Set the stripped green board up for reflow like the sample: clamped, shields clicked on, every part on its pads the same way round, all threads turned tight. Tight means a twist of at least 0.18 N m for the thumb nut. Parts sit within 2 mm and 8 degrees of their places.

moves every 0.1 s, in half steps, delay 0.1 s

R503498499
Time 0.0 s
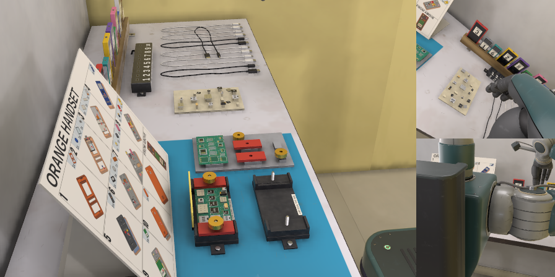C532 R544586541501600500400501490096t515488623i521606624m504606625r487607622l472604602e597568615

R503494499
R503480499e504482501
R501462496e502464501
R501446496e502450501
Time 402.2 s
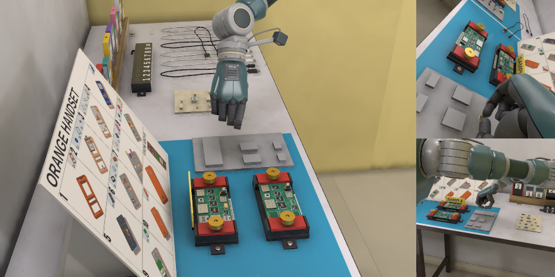C532 R513638474499600500502500400000t517537606i519554608m506544570r490540563l479539557e567565554

R551500393501406498500e422518409
R550500395502406501500e425516397
R553500394502406501500e430518384
R551498393500406500500e434512373
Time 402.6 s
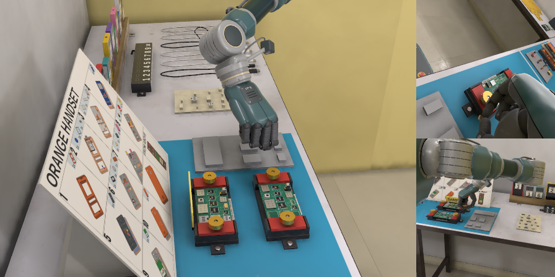C532 R523638453500600500563500423000t517537606i519554608m506544570r490540563l479539557e552569536

R551498393500406500500e443512361
R549506399500408500500e456508357
R547520409502416501500
R534534430502436501500
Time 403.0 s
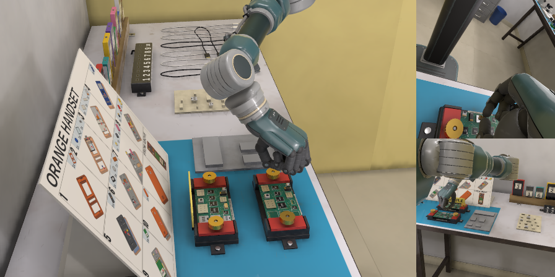C532 R533639432501600499597499477000t517537606i519554608m506544570r490540563l479539557e541571509

R521542459500464500500
R509540484500486500500
R503524499
hold
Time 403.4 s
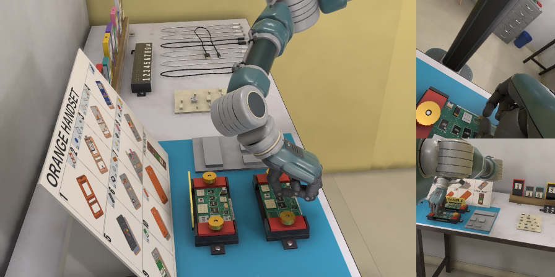C532 R537647425501600500600499500000t517537606i519554608m506544570r490540563l479539557e540575493

hold
hold
R503508497500502500500
R503514497500504500500
R503514497
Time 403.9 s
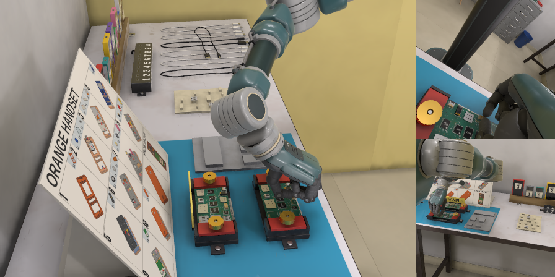C532 R536647425501600500600499500000t517537606i519554608m506544570r490540563l479539557e540576493

hold
hold
hold
Rt500501500i500499500
Rt499500500i500499500
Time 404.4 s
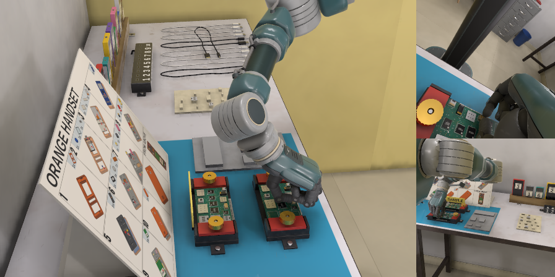C532 R537649425501600500600499498000t517537606i519554608m506544570r490540563l479539557e540577492

Rt500499500i500501500
Rt500498500i500502500
Ri500503500
Rt501500500i499504500m500500502r500500501l500500501
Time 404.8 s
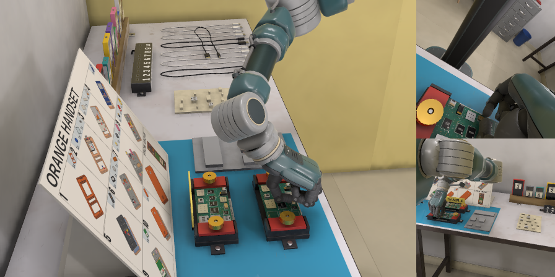C532 R537649425501600500600499498000t517536606i519554608m506544570r490540563l479539557e540577492

R501496498r500500502l500500502
R501488498t500501500m500500502
R503482499m500500502r500500502l500500502
R503482499
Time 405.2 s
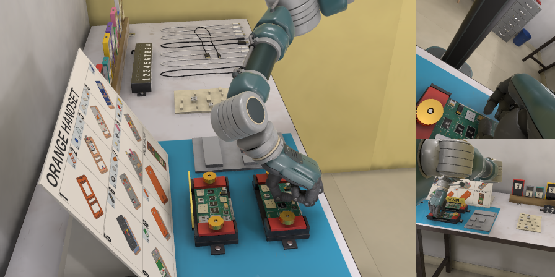C532 R536648425501600500600499498000t518536606i518558608m506544572r490540565l478539558e540577492

R503486499
hold
hold
hold
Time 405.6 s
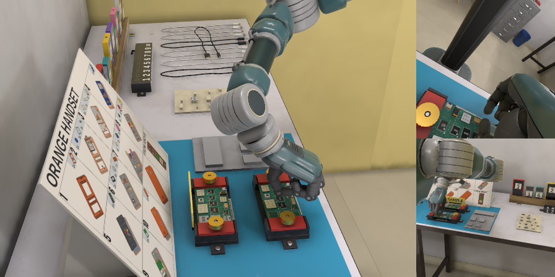C532 R537645425501600500600499498000t517536606i518558608m506544574r490540566l478539559e540575493

R501478503500506500500e494484509
R500458511500514500500t500497500i499503500
R494456536500540500500t500492501i499507500
R491474561500564500500t500493501
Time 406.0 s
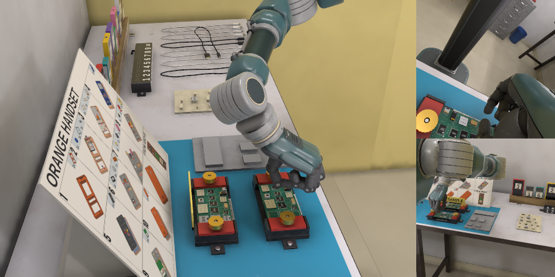C532 R536640426501600500600499492003t517534606i518560608m506544574r490540566l478539560e539573496

R485488580500584500500t500496500e531494637
R484496584500592500500e546490643
R483498586498594499500e560490640
R484498584498594499500e570488631
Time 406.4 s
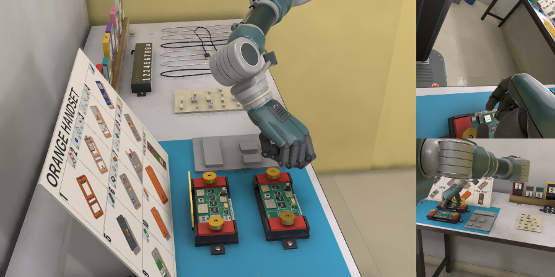C532 R533638442500600500579500438011t517529607i517565608m506544574r490540566l478539560e545571521

R486500585500594500500e577482621
R486500585500594500500e582478608
R486500585500594500500e586476597
R484498584498594499500e585472583
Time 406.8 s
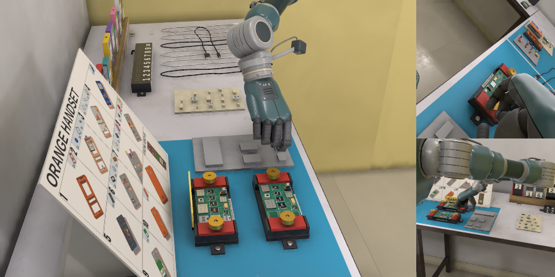C532 R529638460500600499524499403011t517529607i517565608m506544574r490540566l478539560e560567546

R484500584498594499500
R483500586500594500500
R485500587500592500500
R485498587500590500500
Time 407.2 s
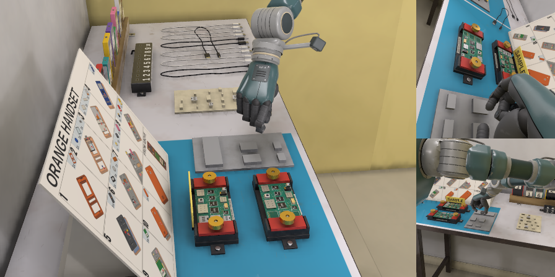C532 R526638477500600499460499408011t517529607i517565608m506544574r490540566l478539560e576562561

R483498592500592500500
R479498601500594500500
R477500618500592500500
R472500629500586500500
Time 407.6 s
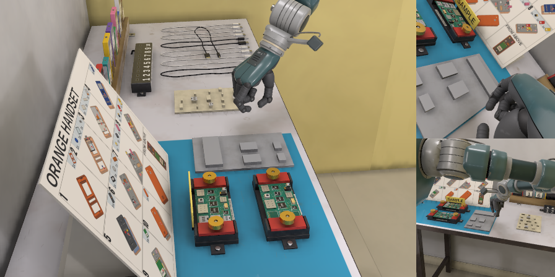C532 R522638497500600499414499450011t517529607i517565608m506544574r490540566l478539560e590559568

R472500635500568500500
R472500635500548500500
R477514622500530500500
R481530602502518501500
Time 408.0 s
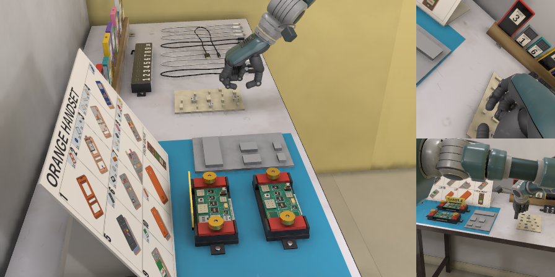C532 R516639524500600499400500490011t517529607i517565608m506544574r490540566l478539560e600555572

R489544560502510501500
R496546522
R501532498
hold
